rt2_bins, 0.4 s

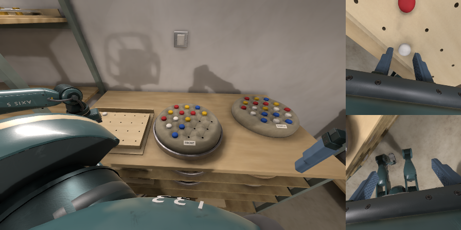R 323 -141 272, 0 0 -100, 0 -100 0, 110. L 162 538 73, -1 0 -100, 92 -39 -1, 42. Base. Head 36 40. Camera 98 51 479, 62 45 -64, 59 -80 0

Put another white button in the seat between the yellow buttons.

0 128 128 128 128 128 128 0 129 127 113 128 128 128 255 128 128 128 128 128
